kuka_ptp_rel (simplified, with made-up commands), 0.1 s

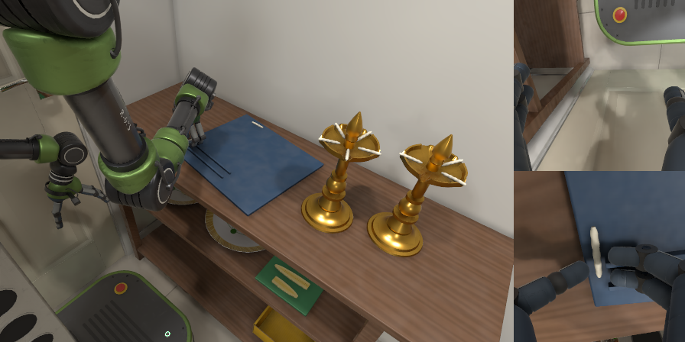R joints -27 8 93 31 -75 127, 483 45 832, 0 0 -100, -20 -98 0, 17, tips 0 -18 129, 12 16 130, -12 17 131. L joints -10 -35 100 0 -95 0, 159 207 654, 17 -3 -98, -97 17 -17, 126, tips 0 75 145, 12 -74 147, -12 -74 147. Torso joints 652. Base. Camera -74 -597 1466, 62 42 -67, 61 -79 7

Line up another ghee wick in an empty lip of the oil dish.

R: PTP_REL {A1 0.06, A2 0.08, A3 -0.16, A4 0.14, A5 -0.16, A6 -0.28}
R: GRIP(8.8)
R: SET_thumb({thumb_x 0.0, thumb_y 2.0, thumb_z 0.0})
R: SET_index({index_x 0.0, index_y -2.6, index_z 0.0})
R: SET_middle({middle_x 0.0, middle_y -2.6, middle_z 0.0})
